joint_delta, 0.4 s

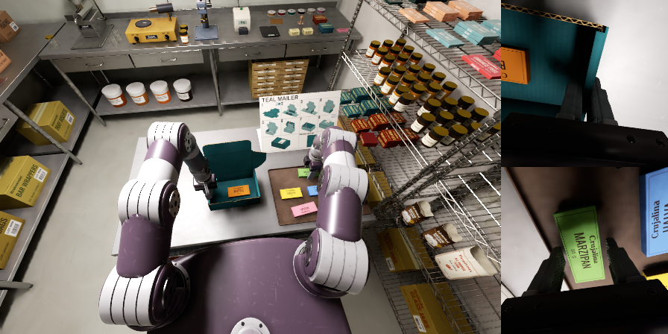R joints 23 79 12 52 0 37 -107, 524 -387 28, 0 1 -100, -99 11 0, 59. L joints -10 67 10 89 0 14 11, 466 120 47, 0 0 -100, -2 100 0, 13. Torso joints 917. Base. Head -8 56. Camera 15 -12 901, 55 -8 -83, -14 -99 0

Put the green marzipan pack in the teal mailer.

R500518497486500496500500 L500500500500497501504487 B500500500
